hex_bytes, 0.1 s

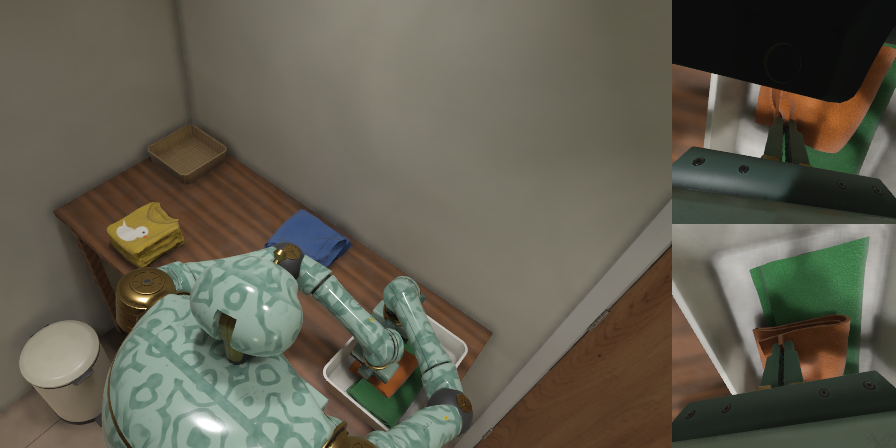R 264 1188 636, 2 100 -8, 79 -7 -61, 4. L 208 1201 563, 0 98 20, 79 12 -60, 6. Base. Camera 1249, 8 75 66, 99 -10 0

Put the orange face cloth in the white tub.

800800800800800800F56800800800800800800F67800800800
